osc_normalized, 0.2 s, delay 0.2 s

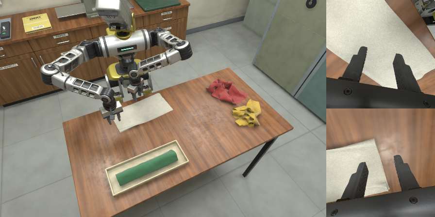R 432 -179 912, 0 0 -100, 17 -99 0, 43. L 300 -9 917, 0 1 -100, -69 73 1, 44. Base. Camera 1185 -157 1845, -61 22 -76, 33 94 1

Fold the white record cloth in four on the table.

[0.016, 0.015, -0.029, 0.000, 0.002, 0.011, 0.32, -0.009, -0.139, -0.013, -0.006, -0.009, -0.128, 0.31, 0.000, 0.000, 0.000]
